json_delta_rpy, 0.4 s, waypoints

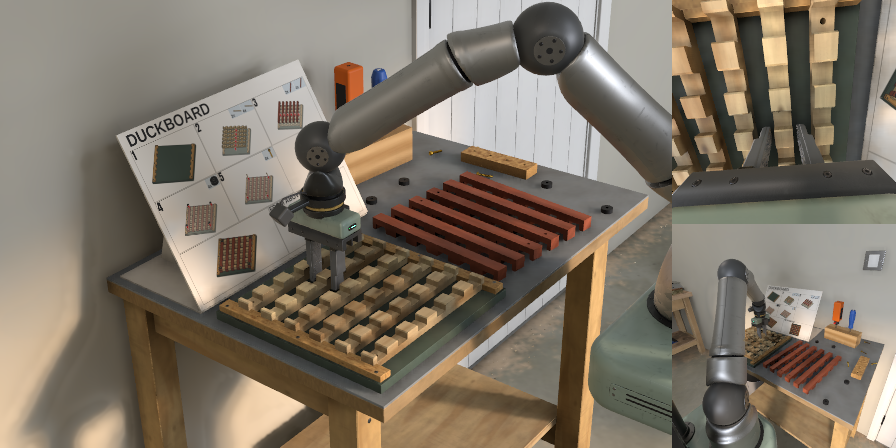R 518 334 31, 0 0 -100, 100 0 0, 33. Base. Camera -463 1446 897, 58 -67 -46, -77 -64 -4

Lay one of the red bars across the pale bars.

{"arm": {"position": {"x": -9.0, "y": -20.5, "z": 40.0}, "rotation": {"roll": 0.1, "pitch": -0.1, "yaw": -8.7}, "grip": 0.32}, "base": {"forward": 0.0, "left": -0.6, "turn_left": 0.0}}
